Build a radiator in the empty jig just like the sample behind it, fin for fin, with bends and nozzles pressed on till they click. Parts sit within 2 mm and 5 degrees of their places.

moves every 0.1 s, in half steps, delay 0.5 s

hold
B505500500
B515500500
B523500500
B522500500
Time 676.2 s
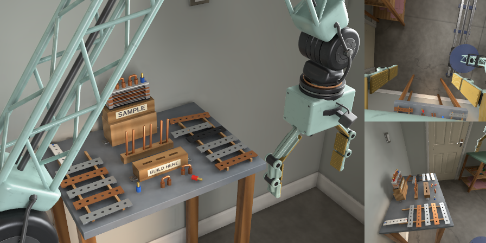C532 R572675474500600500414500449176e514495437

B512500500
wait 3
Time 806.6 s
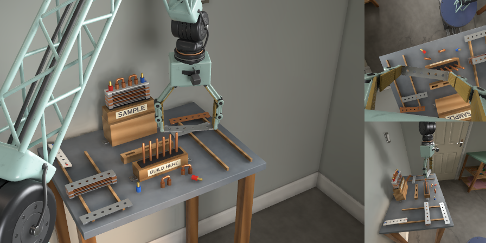C532 R510707579498600499400498500155e484531512

R570578502503556495500
R553590499503550495500
R531590499503532495500
R512580499503512495500
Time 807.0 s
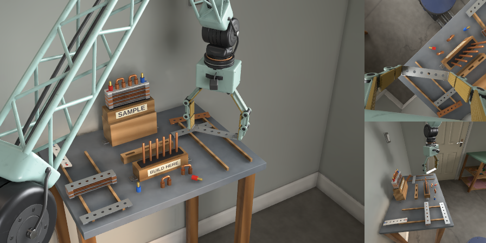C532 R531714581498600499412499547155e497542514

R501562498
R500542498
R498526499
R498514500502500500510
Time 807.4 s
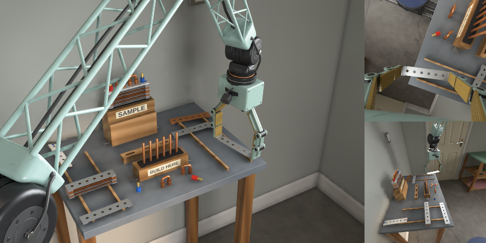C532 R545731581498600499437500578155e507558518

hold
R500502500500500500500
hold
R498498500
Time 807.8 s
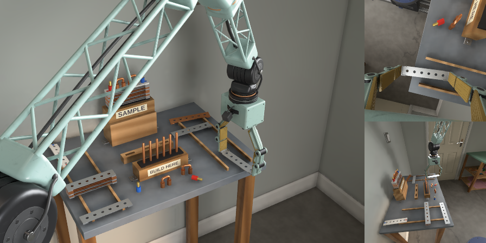C532 R546743581500600500439500579155e509564521

R498484500
R500470500500502502500
R501458498500508510500
R504454491501516522460
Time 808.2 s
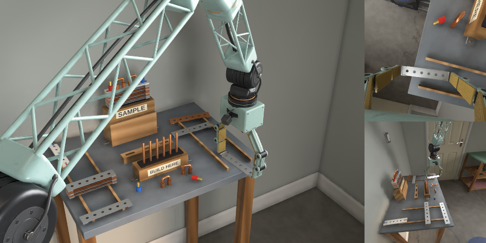C532 R546744581500600500439500579165e509565521

R511462477505524536460
R518474463508532550460
R523488459509536555460
R525496459510536557460
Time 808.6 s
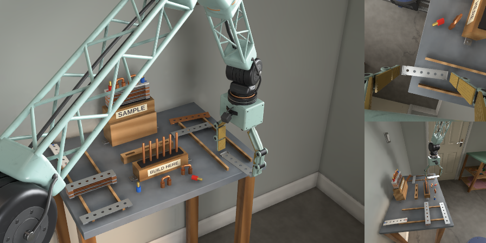C532 R545739581499600500440499580165e509561519

R525504459510536557460
R527508460510536557460
R526512463512538559460
R526512465512538559462
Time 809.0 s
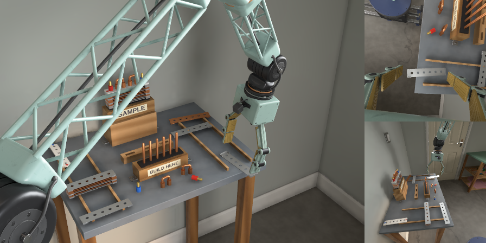C532 R548732575474596506460484590137e525562508

R528514464512538557500
R526518465512538557500
R527520467511538555500
R529524468511538555500
